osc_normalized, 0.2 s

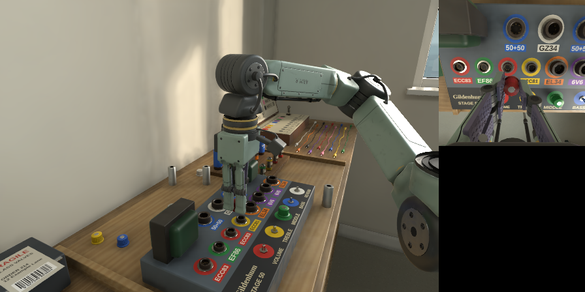R 567 15 151, 1 0 -100, 1 -100 0, 21. Base. Camera 367 463 432, 45 -83 -32, -88 -47 -1

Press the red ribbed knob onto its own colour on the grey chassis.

[-0.240, 0.093, -0.027, 0.000, 0.000, 0.000, 1.00, 0.000, 0.000, 0.000]
